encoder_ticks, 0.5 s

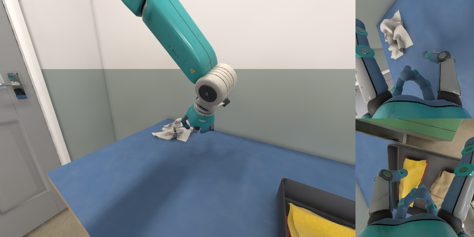R joints 31 59 -29 131 59 -101 -85, 386 -295 126, 24 0 -97, -78 60 -19, 34, tips 0 -28 123, 98 0 106, 0 20 123, 17 0 79. L joints 106 31 -127 94 -110 63 23, 555 226 104, 48 42 -77, 39 -89 -25, 36, tips 0 28 123, 98 0 107, 0 -22 124, 17 0 79. Torso joints 467. Base. Head 32 20. Camera 156 49 300, 80 49 -34, 52 -85 0
2399,2714,1713,3534,2718,902,1086,34,0,-28,123,98,0,106,0,20,123,17,0,79,3249,2396,603,3113,792,2760,2306,36,0,28,123,98,0,107,0,-22,124,17,0,79,467,0,0,2048,2407,2277

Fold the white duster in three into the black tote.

2399,2715,1715,3534,2720,901,1086,34,0,-29,123,97,0,106,0,20,123,17,0,79,3165,2423,627,3056,686,2768,2207,36,0,28,123,98,0,107,0,-21,124,17,0,79,466,0,0,2048,2406,2277
